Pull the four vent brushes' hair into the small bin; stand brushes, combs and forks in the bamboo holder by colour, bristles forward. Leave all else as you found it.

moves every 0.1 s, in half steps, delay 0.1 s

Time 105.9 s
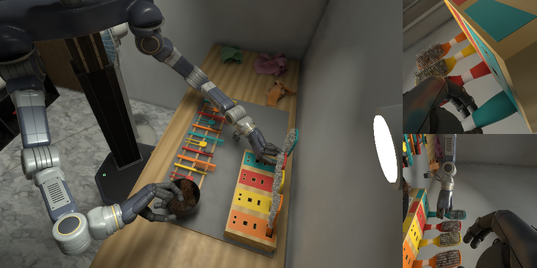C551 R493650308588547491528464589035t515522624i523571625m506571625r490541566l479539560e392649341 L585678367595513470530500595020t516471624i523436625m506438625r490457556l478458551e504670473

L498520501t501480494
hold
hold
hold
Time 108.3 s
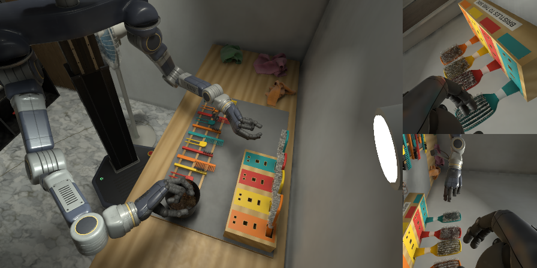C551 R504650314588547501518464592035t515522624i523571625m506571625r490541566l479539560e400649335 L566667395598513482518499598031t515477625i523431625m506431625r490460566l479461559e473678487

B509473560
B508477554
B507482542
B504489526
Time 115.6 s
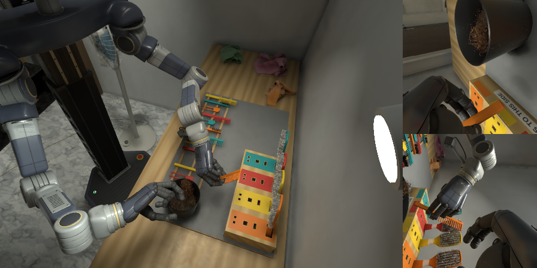C551 R494650309588547490529465589035t515522624i523571625m506571625r490541566l479539560e388667328 L532674340582553479537478590011t515466625i520440626m503440625r490460566l478461560e503655447

L560502412491508453500
L563504412491508453500
L562508418491506453500
L558512427492506458500
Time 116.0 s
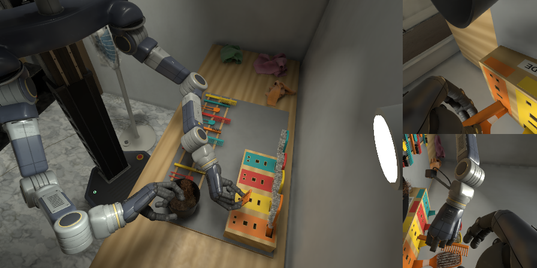C551 R494650309588547490529465589035t515522624i523571625m506571625r490541566l479539560e388667328 L546672320594519472533471590011t515466625i520440626m503440625r490460566l478461560e500654432

L541526453493506471500
L526538481498504485500
L514532500
hold
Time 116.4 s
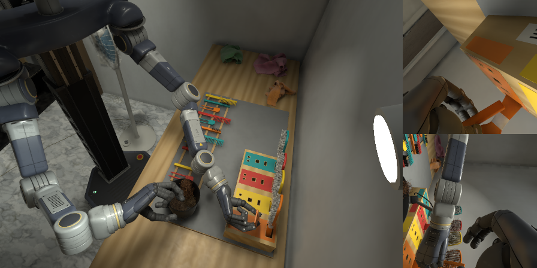C551 R493650308588547490529465589035t515522624i523571625m506571625r490541566l479539560e388667328 L554677310595501469530468590011t515466625i520440626m503440625r490460566l478461560e493657423

hold
hold
hold
hold
hold
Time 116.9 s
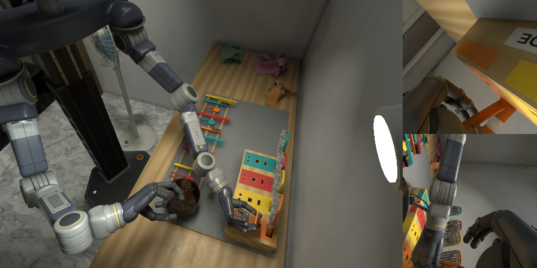C551 R494650308588547490529465589035t515522624i523571625m506571625r490541566l479539560e388667328 L555678310595501469530468590011t515466625i520440626m503440625r490460566l478461560e493657424

L499498506
hold
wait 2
L498496501
L493498497502496503500
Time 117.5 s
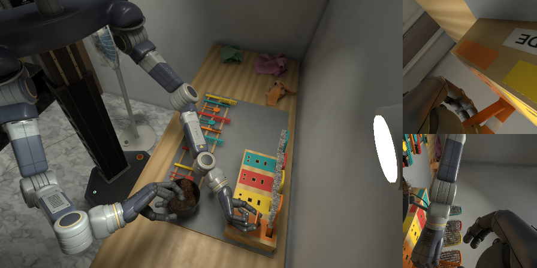C551 R494650309588547490529465589035t515522624i523571625m506571625r490541566l479539560e388667328 L555678310595501469530468590011t515466625i520440626m503440625r490460566l478461560e493657424

L491498494503492505500
L491498494504492507500
L490500495503492508500
L491500496
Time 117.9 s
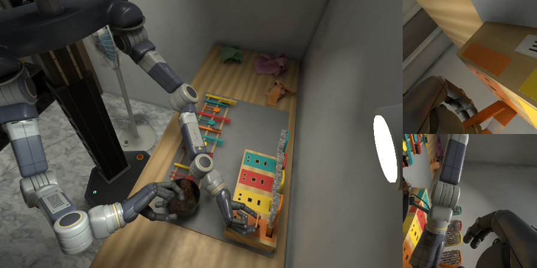C551 R493650308588547490529465589035t515522624i523571625m506571625r490541566l479539560e388667328 L553679309597506475526467591011t515466625i520440626m503440625r490460566l478461560e493655420

L489502498501498502500
L490504499
L490504499
L496504500496500505500
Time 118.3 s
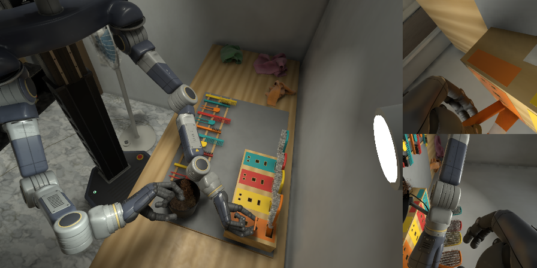C551 R493650309588547490529465589035t515522624i523571625m506571625r490541566l479539560e388667328 L551680308597507476525467591011t515466625i520440626m503440625r490460566l478461560e492655419

L503502505490498511500
L508502509486498516500
L509504511486498516500
L509506511488498515500
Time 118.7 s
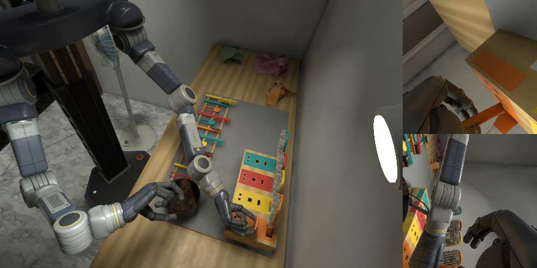C551 R493650309588547490529465589035t515522624i523571625m506571625r490541566l479539560e388667328 L552680308596514476527477594011t513466625i520440625m503440625r490460566l478461560e492656420

L499498503500500500500
hold
hold
hold
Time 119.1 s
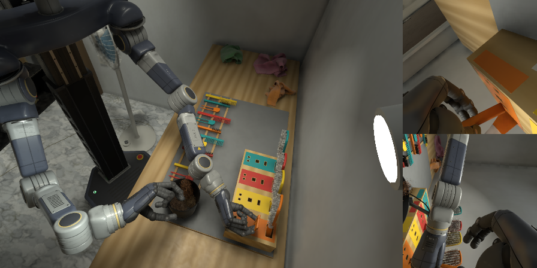C551 R494650308588547490529465589035t515522624i523571625m506571625r490541566l479539560e388667328 L552680308596514475527477593011t514466625i520440625m503440625r490460566l478461560e492656420

hold
hold
L502500503
L512492507503498493500
L520486509504498488500
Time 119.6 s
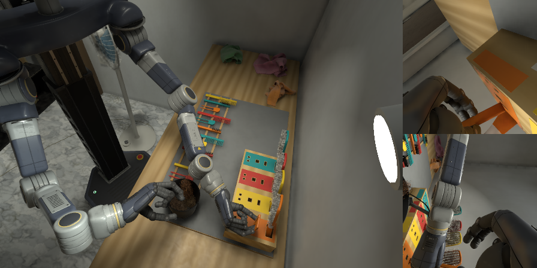C551 R493650309588547490529465589035t515522624i523571625m506571625r490541566l479539560e388667328 L552680309596514476527477593011t514466625i520440625m503440625r490460566l478461560e492656420

L514486507
L503492505501500497500
hold
hold
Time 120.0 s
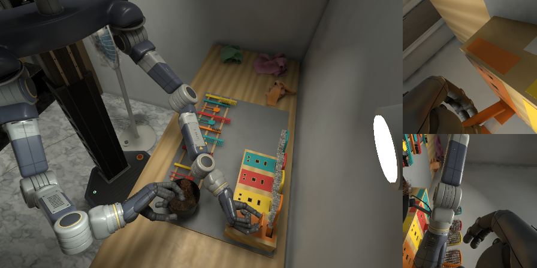C551 R493650309588547490529465589035t515522624i523571625m506571625r490541566l479539560e388667328 L555678310597509477525474593011t515466625i520440625m503440625r490460566l478461560e493655420

hold
L499498503
L498500501
L494502499501500497500
L490502499501500494500
